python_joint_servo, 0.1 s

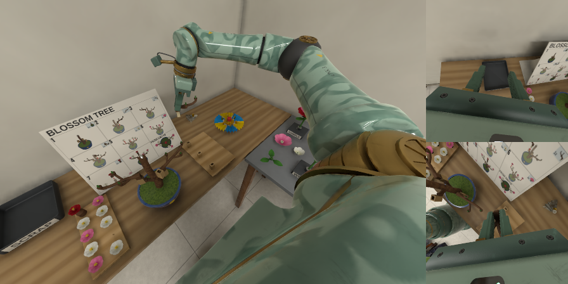R joints 106 49 -94 87 -103 89 -52, 577 -243 284, 15 30 -94, 89 -45 1, 13. L joints 68 69 -41 94 -123 73 -17, 615 428 341, 71 -19 -67, -26 -97 0, 50. Torso joints 298. Base. Head -40 48. Camera 142 -52 592, 51 -43 -75, -64 -77 0
right.servo_j([1.858, 0.856, -1.633, 1.521, -1.800, 1.553, -0.914])
right.gripper.move(0.013)
left.servo_j([1.181, 1.205, -0.718, 1.635, -2.153, 1.279, -0.291])
left.gripper.move(0.050)
torso.move(0.298)
base.move(0.000, 0.000, 0.000)
head.move(-0.700, 0.842)

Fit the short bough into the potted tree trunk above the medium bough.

right.servo_j([1.859, 0.858, -1.633, 1.523, -1.801, 1.554, -0.913])
right.gripper.move(0.000)
left.servo_j([1.180, 1.206, -0.717, 1.637, -2.152, 1.278, -0.291])
base.move(-0.007, 0.033, -0.042)
